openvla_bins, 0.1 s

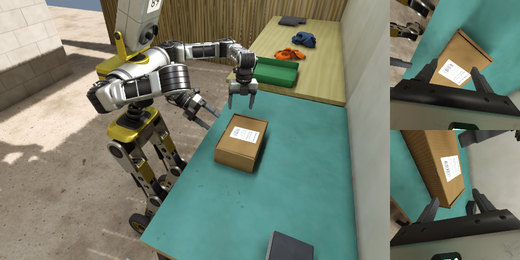R 73 -38 957, 81 59 1, 41 -55 -73, 80. L 200 -106 995, 1 79 62, 100 -1 -1, 80. Base. Camera 745, -1 -76 -65

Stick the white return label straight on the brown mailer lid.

128 128 127 128 128 128 185 131 119 130 128 128 128 185 128 128 128
